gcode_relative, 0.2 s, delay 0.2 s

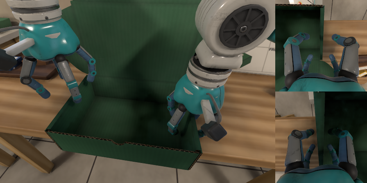R 351 -76 795, 1 0 -100, 73 68 1, 53, tips 0 -33 123, 33 0 124, 0 34 123, -34 0 123. L 360 181 874, 0 2 -100, -70 72 2, 76, tips 0 44 123, 47 0 123, 0 -45 124, -44 0 123. Base. Head 7 42. Camera 160 10 1051, 74 9 -67, 12 -99 0

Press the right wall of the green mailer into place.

T1 G91 G1 X0.0 Y0.0 Z0.0 A0.0 B0.0 C0.0 S35.3
T1 M100 (thumb) 0.0 3.8 0.0
T1 M100 (index) -3.3 0.0 0.0
T1 M100 (middle) 0.0 -3.5 0.0
T1 M100 (ring) 3.5 0.0 0.0
T2 G91 G1 X0.0 Y0.0 Z0.0 A0.0 B0.0 C0.0 S75.3
